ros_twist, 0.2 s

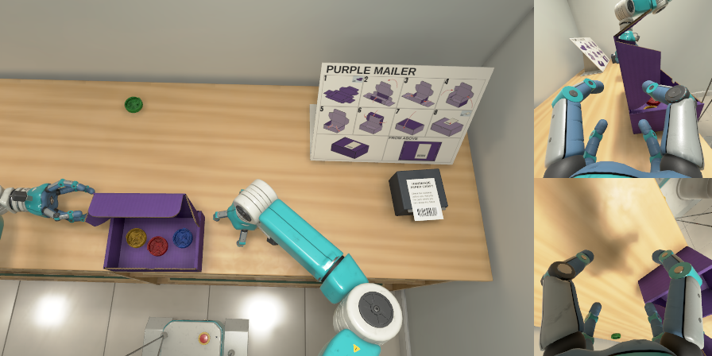R 498 -223 925, 6 21 -98, -2 98 21, 102, tips 0 -58 123, 58 0 123, 0 58 124, -57 0 124. L 527 166 953, 1 -100 -9, -82 -6 57, 72, tips 0 43 123, 42 0 123, 0 -43 123, -43 0 123. Base. Camera 279 -289 1845, 34 0 -94, 2 -100 1

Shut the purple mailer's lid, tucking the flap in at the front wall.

right_twist: {linear: {x: -0.010, y: 0.107, z: -0.066}, angular: {x: 0.00, y: 0.00, z: 0.00}}
right_gripper: {position: 0.102}
right_thumb: {thumb_x: 0.000, thumb_y: 0.000, thumb_z: 0.000}
right_index: {index_x: 0.000, index_y: 0.000, index_z: 0.000}
right_middle: {middle_x: 0.000, middle_y: 0.000, middle_z: 0.000}
right_ring: {ring_x: 0.000, ring_y: 0.000, ring_z: 0.000}
left_twist: {linear: {x: -0.003, y: -0.105, z: -0.028}, angular: {x: 0.00, y: 0.00, z: 0.00}}
left_gripper: {position: 0.071}
left_thumb: {thumb_x: 0.000, thumb_y: 0.000, thumb_z: 0.000}
left_index: {index_x: 0.000, index_y: 0.000, index_z: 0.000}
left_middle: {middle_x: 0.000, middle_y: 0.000, middle_z: 0.000}
left_ring: {ring_x: 0.000, ring_y: 0.000, ring_z: 0.000}
cmd_vel: {linear: {x: 0.000, y: 0.000}, angular: {z: 0.00}}
